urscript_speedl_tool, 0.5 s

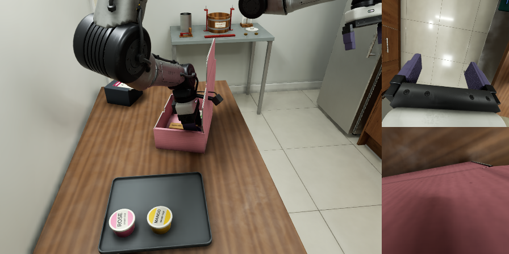R 1 490 704, 21 98 -3, -17 1 -99, 66. L 540 261 811, 18 89 -41, -98 15 -10, 94. Base. Camera 1401, -1 58 82, 100 1 0

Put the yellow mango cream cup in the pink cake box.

speedl(in_tool([0.003, 0.158, -0.132, -0.23, 0.10, 0.64]), a=5) # right
rq_move(49) # right
speedl(in_tool([0.000, 0.000, 0.000, 0.00, 0.00, 0.00]), a=5) # left
rq_move(0) # left
set_base([0.000, 0.000, 0.000])
